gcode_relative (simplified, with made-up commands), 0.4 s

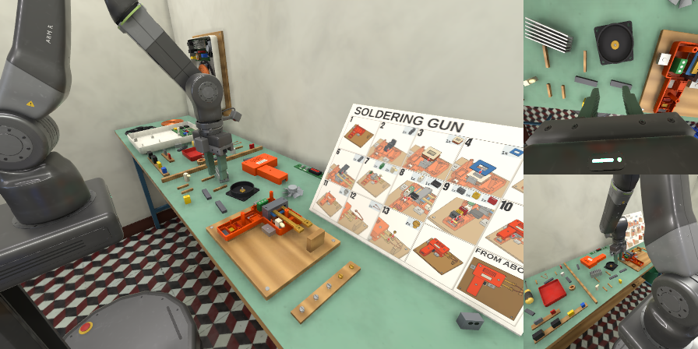R 437 -133 98, 0 0 -100, 22 -98 0, 40. Base. Camera 191 -701 402, 51 72 -47, 80 -60 -5

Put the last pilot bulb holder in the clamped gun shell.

G91 G1 X-16.3 Y113.1 Z-1.2 A0.0 B0.0 C5.5 S39.6
